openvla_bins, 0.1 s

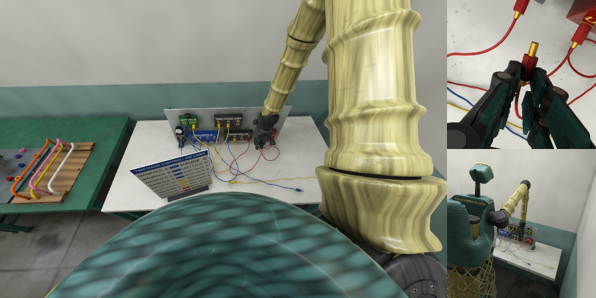R 205 -27 873, -1 51 86, 98 -16 11, 14. Base. Head -10 55. Camera 866, 0 -57 -82

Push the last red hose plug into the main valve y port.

112 133 132 128 132 135 0 128 128 128 128 128
